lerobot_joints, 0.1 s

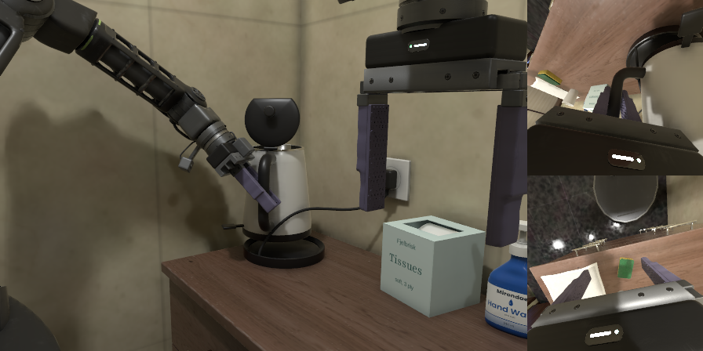R joints -86 15 -83 106 -5 74 5, 434 -198 1067, 0 0 -100, 0 100 0, 110. L joints 36 23 17 97 25 45 -90, 597 270 960, 42 -55 -72, 76 65 -6, 23. Torso joints 535. Camera 132 -410 1155, 54 82 -17, 83 -55 0
{"right_j1.pos": -86.3, "right_j2.pos": 15.3, "right_j3.pos": -83.3, "right_j4.pos": 105.6, "right_j5.pos": -5.0, "right_j6.pos": 73.8, "right_j7.pos": 4.5, "right_grip.pos": 100, "left_j1.pos": 36.4, "left_j2.pos": 23.4, "left_j3.pos": 17.0, "left_j4.pos": 96.9, "left_j5.pos": 24.9, "left_j6.pos": 45.2, "left_j7.pos": -89.9, "left_grip.pos": 21, "t1.pos": 535.0}

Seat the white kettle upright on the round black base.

{"right_j1.pos": -86.4, "right_j2.pos": 15.3, "right_j3.pos": -83.4, "right_j4.pos": 105.7, "right_j5.pos": -5.0, "right_j6.pos": 73.7, "right_j7.pos": 4.6, "right_grip.pos": 100, "left_j1.pos": 37.0, "left_j2.pos": 22.9, "left_j3.pos": 17.7, "left_j4.pos": 97.7, "left_j5.pos": 25.1, "left_j6.pos": 44.7, "left_j7.pos": -92.3, "left_grip.pos": 0, "t1.pos": 535.3}
